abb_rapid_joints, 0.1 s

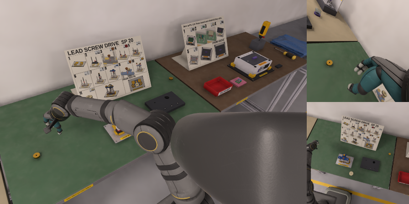R joints -11 30 15 78 -19 37 17, 586 217 131, 0 -2 -100, 96 29 -1, 35, tips 12 16 104, 20 63 105, 5 63 105. Torso joints 498. Base. Camera -46 283 788, 57 -49 -66, -59 -80 9
MoveAbsJ [-11.5,30.0,15.3,78.1,-19.2,37.3,16.8], vmax, fine, tool0;
g_MoveTo 35.0;
Set_thumb [12.1,15.7,104.1];
Set_index [20.0,63.1,105.4];
Set_middle [5.2,63.3,105.2];
Set_torso [497.9];
Set_base [0.0,0.0,0.0];

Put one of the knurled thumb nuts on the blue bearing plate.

MoveAbsJ [-9.9,44.7,25.6,64.6,-15.8,37.7,-4.0], vmax, fine, tool0;
g_MoveTo 35.2;
Set_thumb [12.2,15.4,104.1];
Set_index [20.0,63.0,105.2];
Set_middle [5.2,62.8,105.2];
